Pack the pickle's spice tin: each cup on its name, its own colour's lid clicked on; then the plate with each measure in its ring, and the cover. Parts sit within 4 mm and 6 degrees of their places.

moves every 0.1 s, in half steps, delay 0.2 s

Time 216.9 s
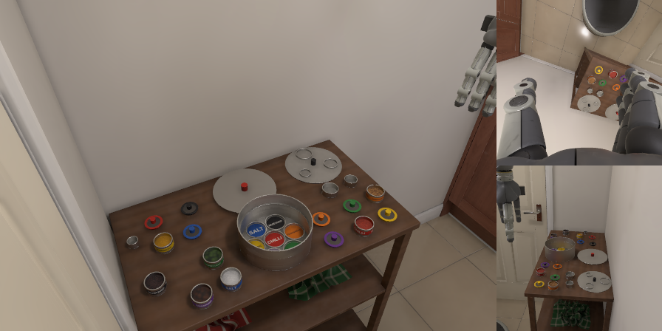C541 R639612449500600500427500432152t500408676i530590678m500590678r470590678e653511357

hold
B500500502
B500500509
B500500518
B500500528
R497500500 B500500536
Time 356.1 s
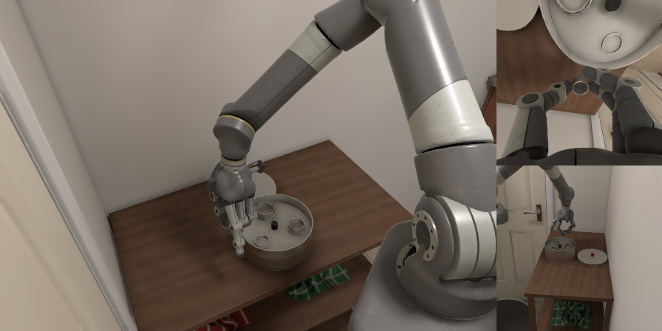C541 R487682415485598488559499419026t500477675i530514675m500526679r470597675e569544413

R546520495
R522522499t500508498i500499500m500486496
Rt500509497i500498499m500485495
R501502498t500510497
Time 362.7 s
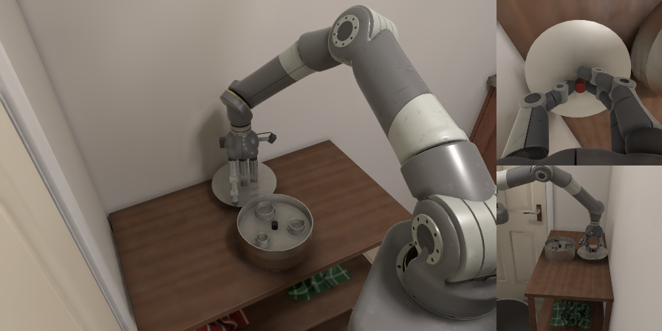C541 R490692476499600500505500400016t500481675i530504674m500521679r470606671e553566424

R512390472498500499500e531428467
R522404451497500501500
R533436425m500481493r500500499
R541470404495500502500
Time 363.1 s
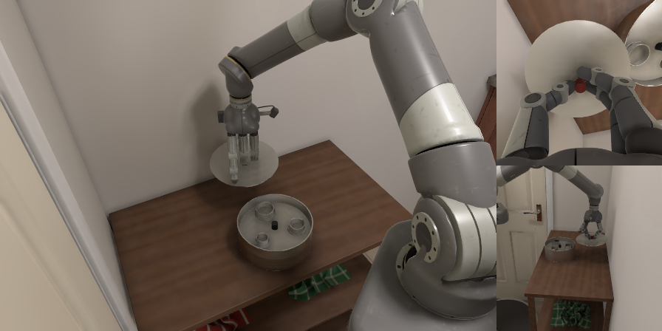C541 R493667468499600500505500400016t500481675i530504674m500521679r470601674e560550417

R543502397r500500499
R545522399495500502500r500496502
R544536401494500504500r500494503
R542542407
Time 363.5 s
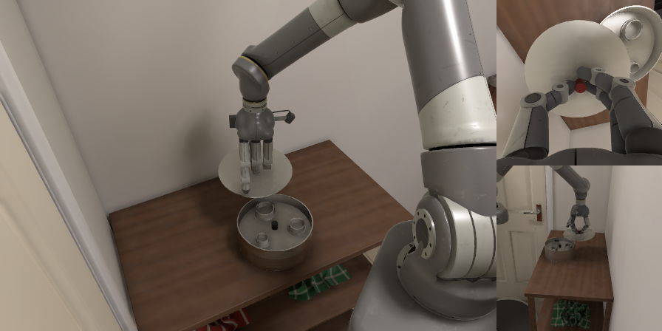C541 R503669445496600498505498400016t500481675i530504674m500521679r470599674e569537407

R535538419495500502500
R528532434
R521524452
R514514467497500501500
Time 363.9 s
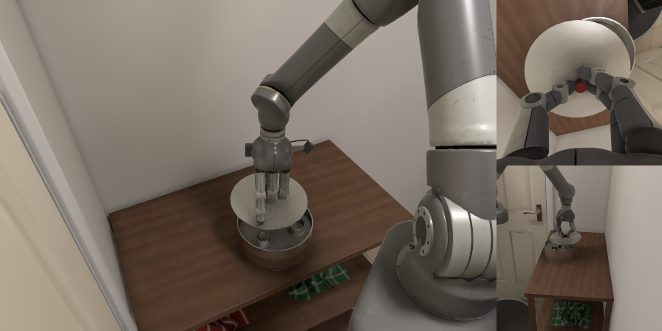C541 R509676430495600496505496400016t500481675i530504674m500521679r470596676e572533403

R506506483
R504500495
hold
hold
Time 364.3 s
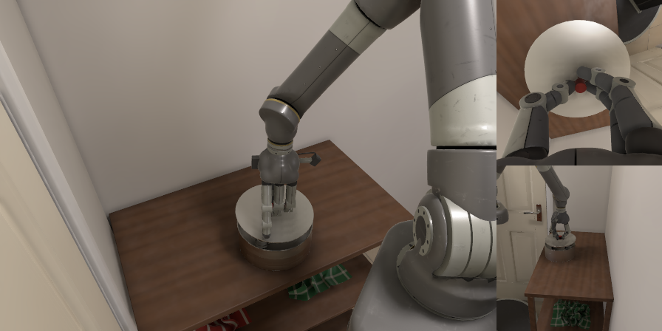C541 R512678425494600495505495400016t500481675i530504674m500521679r470595676e572532403

R498510499496498499500t500511496m500480492r500499500
R498522499
R499526502496500501500
R500522500
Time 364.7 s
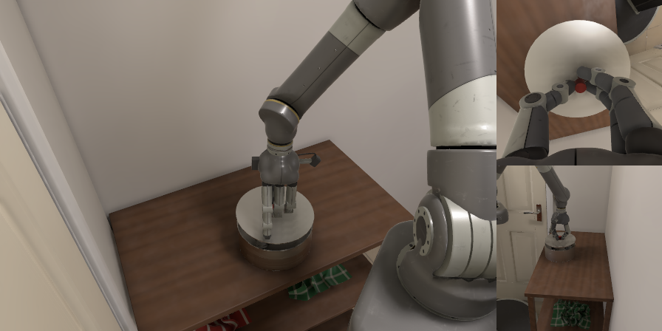C541 R512681425495600493506493400016t500481675i530504674m500521679r470594676e572535405

R503516499500500500500
R502508501
R502504501
R503502499501500498500
